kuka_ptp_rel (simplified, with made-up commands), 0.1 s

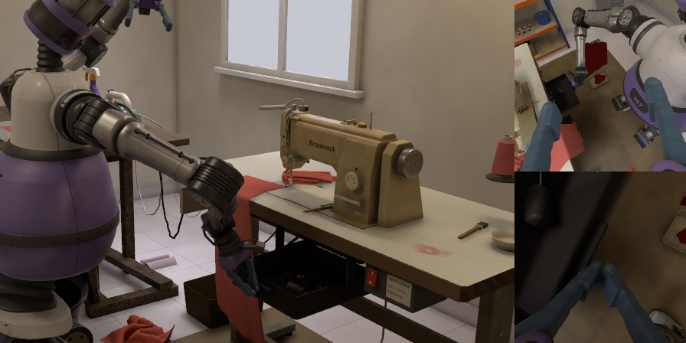R joints 52 68 -97 115 -153 64 150, 391 -390 36, 34 -24 -91, -93 -23 -29, 0. L joints 109 28 -54 86 -38 92 -22, 349 48 693, -34 -71 -62, -93 34 11, 100. Torso joints 127. Camera -627 -1695 799, 60 76 -26, 79 -62 2

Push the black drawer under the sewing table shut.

R: PTP_REL {A1 0.21, A2 -1.34, A3 1.05, A4 -2.69, A5 -0.01, A6 -1.55, A7 -0.63}
